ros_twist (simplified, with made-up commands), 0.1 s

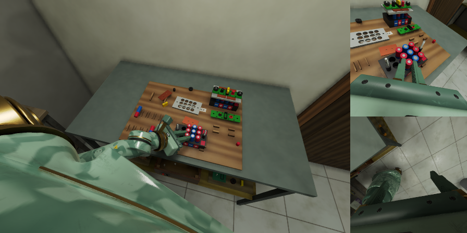R 355 -434 145, 0 0 -100, 0 -100 0, 110. L 376 153 78, 74 -38 -55, -46 -89 0, 17. Base. Head 32 55. Camera 118 39 608, 49 31 -82, 54 -84 0

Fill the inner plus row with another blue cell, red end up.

right_twist: {linear: {x: 0.000, y: 0.000, z: 0.000}, angular: {x: 0.00, y: 0.00, z: 0.00}}
right_gripper: {position: 0.110}
left_twist: {linear: {x: 0.000, y: 0.000, z: 0.000}, angular: {x: 0.00, y: 0.00, z: 0.00}}
left_gripper: {position: 0.000}
cmd_vel: {linear: {x: 0.000, y: 0.000}, angular: {z: 0.00}}
head: {pan: 0.00, tilt: 0.00}
